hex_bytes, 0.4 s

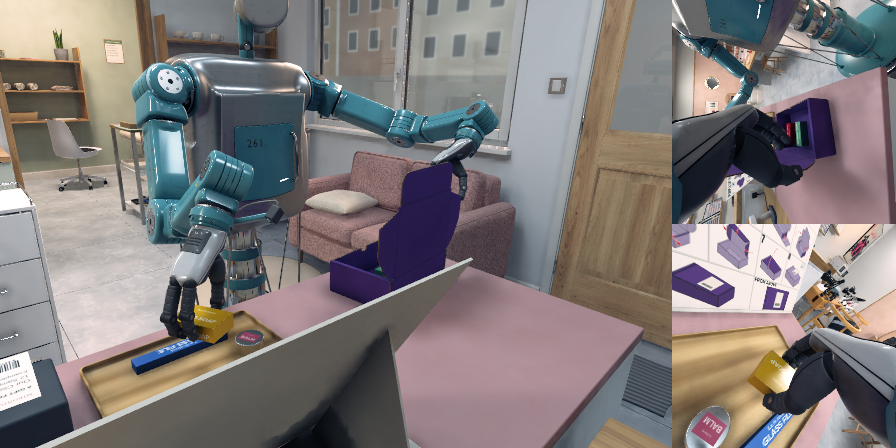R -191 334 555, 0 100 -1, -35 0 -94, 45, tips 15 15 124, 21 74 125, 4 75 125. L 277 245 996, 9 82 -56, 99 -4 11, 36, tips 15 -21 124, 21 -73 125, 4 -73 125. Base. Camera 1223, 1 31 95, 100 -2 0

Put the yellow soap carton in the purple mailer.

9FA3977257FC7E94E6B138008008008008008008008008008008008008008008009EC800800800800800800800800800800800800
